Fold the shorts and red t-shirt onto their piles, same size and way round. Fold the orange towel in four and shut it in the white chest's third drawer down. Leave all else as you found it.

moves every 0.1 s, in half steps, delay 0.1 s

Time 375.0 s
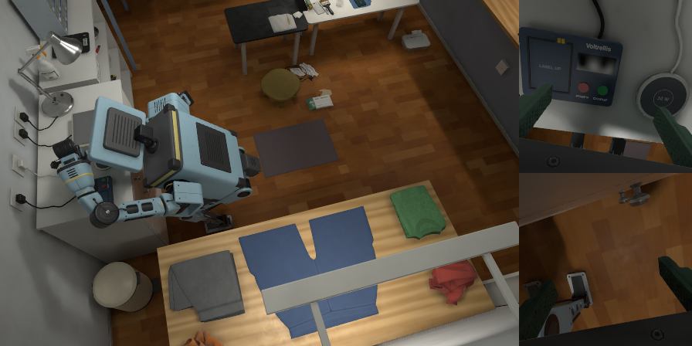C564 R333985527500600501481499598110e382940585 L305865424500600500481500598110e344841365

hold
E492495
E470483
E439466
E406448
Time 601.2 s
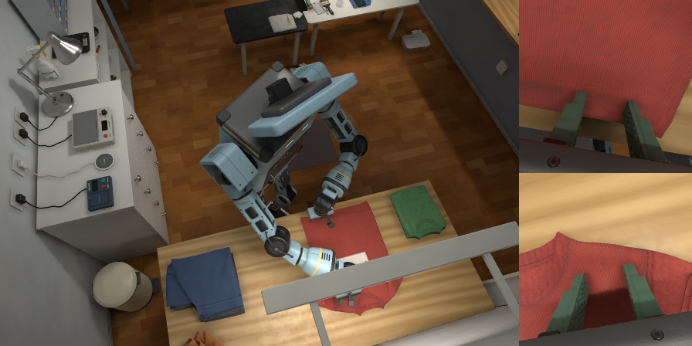C564 R594909289510591459403500475039e519842340 L570910385500600500403499475040e607849453

R500506497 L500506500
R500506497 L500506500
R500506497 L500506500
R500506497 L500508500
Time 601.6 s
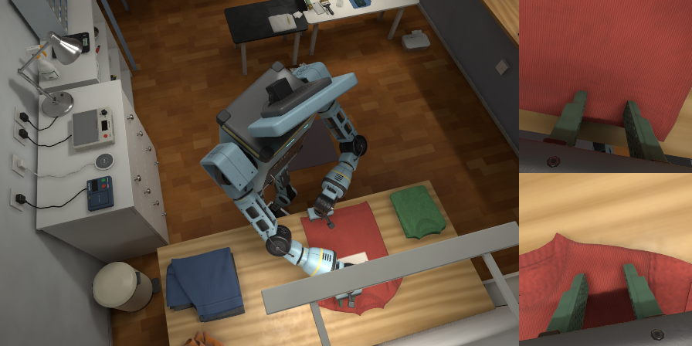C564 R595911288510591459403500475039e521841340 L570911385500600500403500475040e607850453

R500506497 L500508500
R502506497 L500508500
R502508497
R502506497501500498490 L500506500500500500490
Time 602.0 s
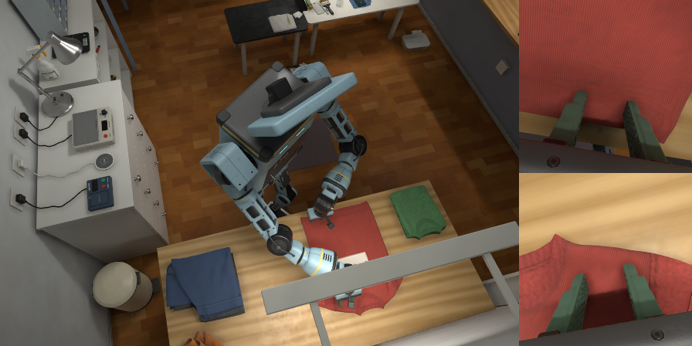C564 R595912288510591459403500475039e522840341 L570912385500600499403499475040e607850453

R506508499 L504506501
R507508501500500500490 L509506502500500500490
R510506503500500500490 L515506504500500500490
R512506504500500500490 L516506505501500498490
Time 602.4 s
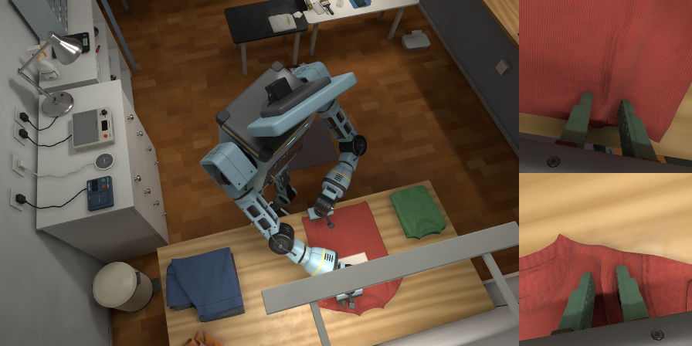C564 R596912288511590459403500475024e524839342 L570912385499600499403499476028e607850453

R515506504500500500490 L515506504503500500490
R513506503502500501493 L515506504503498500491
R512506504503500500495 L515506504500498500494
R510506503 L518506504500500500495
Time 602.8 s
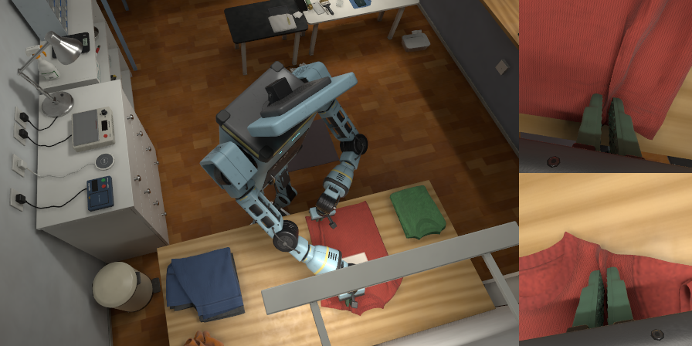C564 R598912288510590459403500475006e528836344 L572912386499600500403499475009e608849454

R506506502
R503506502500500500500
hold
hold
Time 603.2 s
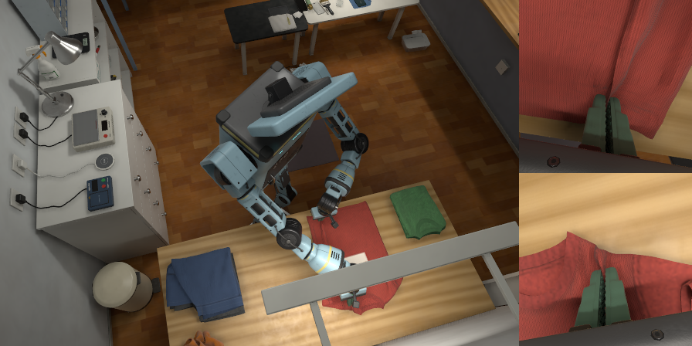C564 R600912289510591459403500475003e531835345 L574912386499600499403498476003e609849455

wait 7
R506498502501500498500 L510498503501500496500
R512488504502500497500 L518488506
R518478504501500496500 L521480506501498496500
R519470505501500496500 L521474506502498494500
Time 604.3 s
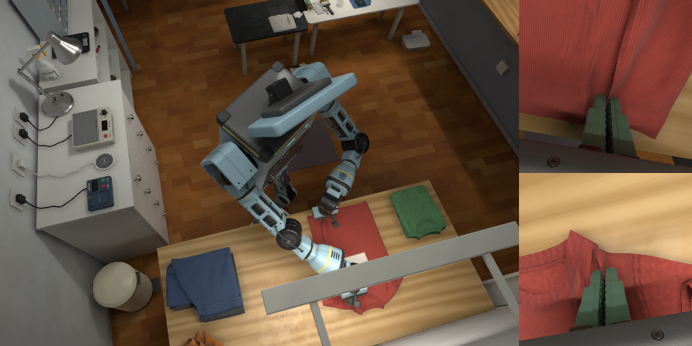C564 R601911289511591460403501475003e530835345 L576911387500600500403500476003e610849456

R522468507501500496500 L522472507502500494500
R523468506502500494500 L525470507502500494500
R527466508502500494500 L528468509503500492500
R527466508502500494500 L528466509503500492500
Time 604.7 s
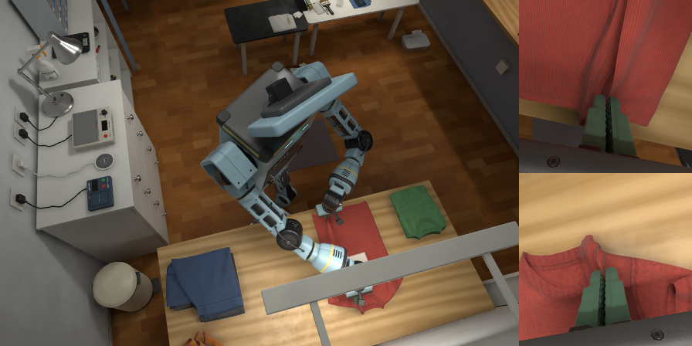C564 R606904290515591460403505475003e531834344 L581905388505600501403505475003e613846456

R530464511502498494500 L531466509502498494500
R531464509501500493500 L534464509502498494500
R531464509501500488500 L533464510502500491500
R534462509500500484500 L533464510503500490500
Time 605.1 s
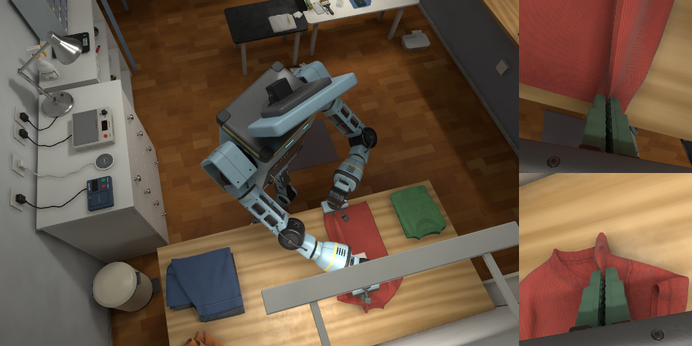C564 R612896292519590461404510475003e533831344 L587897390510599503404510474003e617842458

R532464508500502484500 L534466509505500491500
R535464507499502482500 L534464509503500492500
R535466507499502482500 L535466510502500491500
R532468508498502483500 L534468512503500490500e519472505
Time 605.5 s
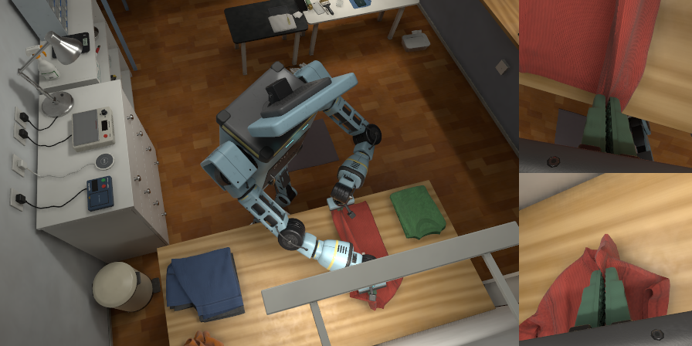C564 R620888294530587461405522476003e532831344 L595889392517599505405517475003e621837458

R531468509500500484500 L532468508502500491500e523462500
R529470508500500484500 L532470508503500492500e526454500
R528476507498502486500 L529474508503500492500e526452500
R528476507498502486500 L525476507502500494500e521454499
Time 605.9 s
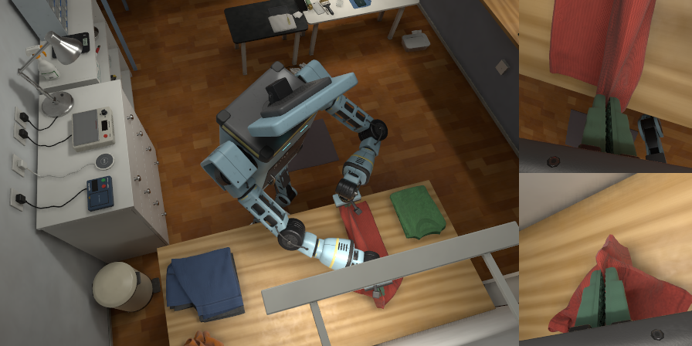C564 R626881296540583460408533477003e532830344 L602882394523597506406524475003e625830459

R523478506499500489500 L522480507502500494500e516468502
R519482505500500490500 L519482508e509482505
R510492503 L510490503e505492504
L503496500
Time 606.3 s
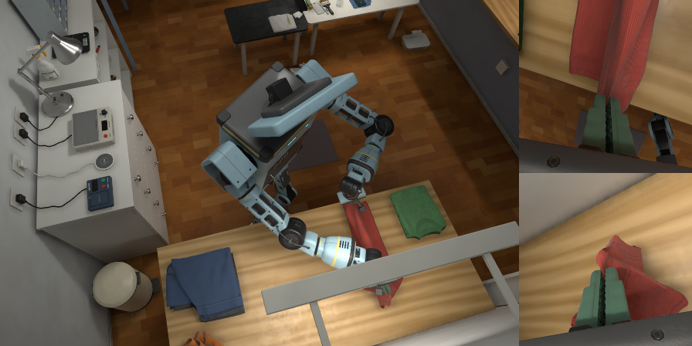C564 R632877297546579459411540477003e533830344 L607878396527596507407528476003e629823460

R500502500
L500500500
hold
hold
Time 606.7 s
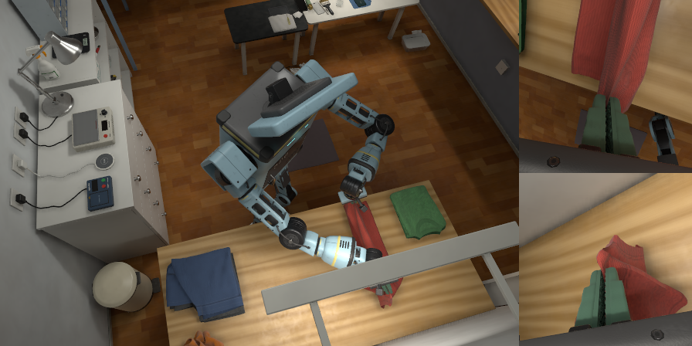C564 R632876297547578459412541477003e534830345 L607877396527596507407528476003e629822460

hold
hold
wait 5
R500498500 L500500500500500497500
R500492500 L500494500502500494500
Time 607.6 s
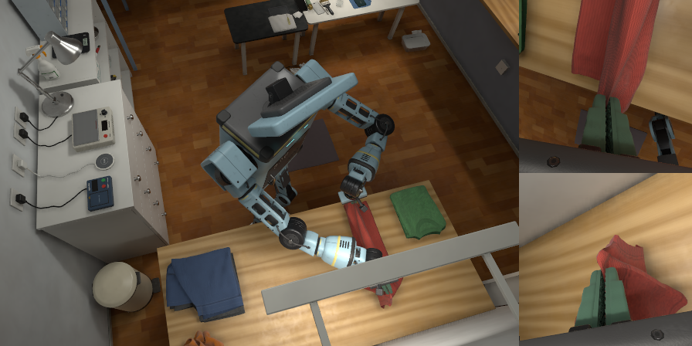C564 R632876297547578459412541477003e534830345 L607877396527596507407528476003e629822460

R500486500500500497500 L498486499502500491500e502480484
R498478499501500496500 L498478499503500487500e502468478
R498476499502500494500 L497474500504500485500e500468474
R501472498501500493500 L497474500504500485500e498470473
